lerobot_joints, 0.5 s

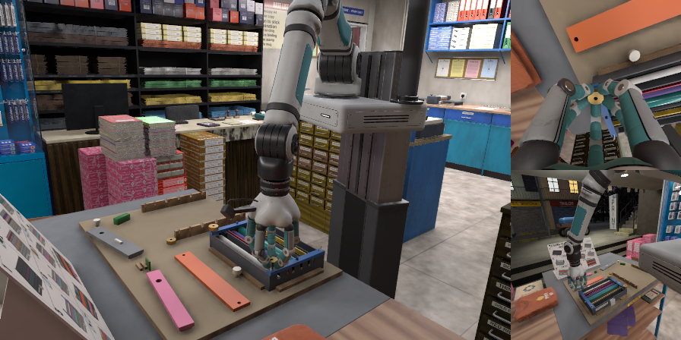R joints -49 54 94 1 31 -169, 425 420 88, 0 0 -100, -80 -60 0, 19, tips 0 -19 146, 18 -7 146, 11 14 146, -10 13 146, -17 -6 146. Torso joints 886. Base. Camera 689 1080 485, -30 -91 -27, -95 31 2
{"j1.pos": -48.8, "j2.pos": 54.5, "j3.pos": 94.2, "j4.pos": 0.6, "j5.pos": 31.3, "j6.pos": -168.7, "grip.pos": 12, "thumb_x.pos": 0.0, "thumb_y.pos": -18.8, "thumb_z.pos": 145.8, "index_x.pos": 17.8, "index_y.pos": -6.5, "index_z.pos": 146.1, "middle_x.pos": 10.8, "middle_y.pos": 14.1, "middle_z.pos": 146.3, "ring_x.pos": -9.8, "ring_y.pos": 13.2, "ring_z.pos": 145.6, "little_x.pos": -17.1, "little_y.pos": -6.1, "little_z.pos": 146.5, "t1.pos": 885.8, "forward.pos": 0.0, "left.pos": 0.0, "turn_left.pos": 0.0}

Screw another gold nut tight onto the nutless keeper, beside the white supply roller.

{"j1.pos": -48.8, "j2.pos": 56.0, "j3.pos": 93.4, "j4.pos": 0.6, "j5.pos": 30.5, "j6.pos": -168.8, "grip.pos": 3, "thumb_x.pos": 0.0, "thumb_y.pos": -12.1, "thumb_z.pos": 142.9, "index_x.pos": 6.9, "index_y.pos": -5.0, "index_z.pos": 141.0, "middle_x.pos": 4.8, "middle_y.pos": 6.5, "middle_z.pos": 141.5, "ring_x.pos": -4.1, "ring_y.pos": 7.1, "ring_z.pos": 141.0, "little_x.pos": -6.2, "little_y.pos": -3.7, "little_z.pos": 141.3, "t1.pos": 885.8, "forward.pos": 0.0, "left.pos": 0.0, "turn_left.pos": 0.0}
